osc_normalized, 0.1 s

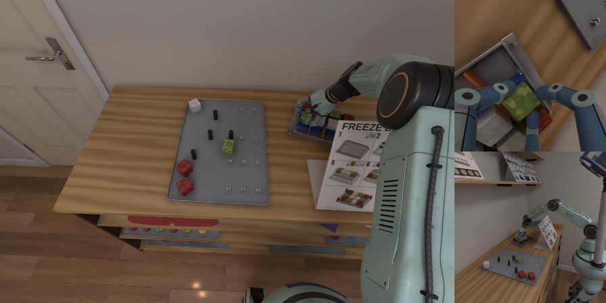R 689 16 61, 26 33 -91, 92 21 34, 37, tips 0 -30 147, 16 9 143, -26 19 147. Base. Camera 39 221 698, 55 9 -83, 16 -99 0

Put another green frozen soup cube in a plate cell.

[0.000, 0.000, 0.000, 0.000, 0.000, 0.000, 0.28, 0.000, -0.008, 0.000, 0.027, 0.018, 0.007, -0.013, -0.002, 0.000, 0.000, 0.000, 0.000]
